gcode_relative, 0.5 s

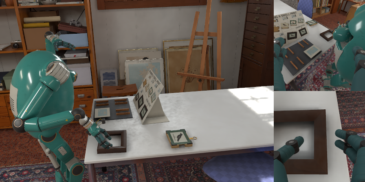R 141 -500 65, 53 -34 -78, -54 -84 0, 61, tips 0 -40 145, 12 38 146, -12 39 146. L 245 257 462, 16 -93 -34, -98 -20 9, 126, tips 0 75 145, 12 -74 147, -12 -74 147. Base. Camera -421 -1575 837, 54 76 -37, 80 -59 -4

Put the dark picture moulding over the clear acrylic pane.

T1 G91 G1 X-2.2 Y-1.1 Z-3.0 A-0.2 B-0.6 C-1.3 S54.7
T1 M100 (thumb) 0.0 4.3 0.0
T1 M100 (index) 0.0 -4.4 0.0
T1 M100 (middle) 0.0 -4.5 0.0
